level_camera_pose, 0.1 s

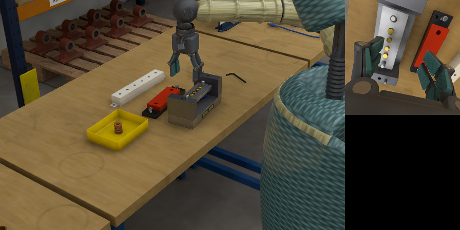R 23 903 1798, 0 100 -1, -87 0 50, 76. Base. Camera 1051, -1 51 86, 100 3 0
R506726700500600499413500550076 B500500500

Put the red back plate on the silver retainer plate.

R495726705500600499413500549076
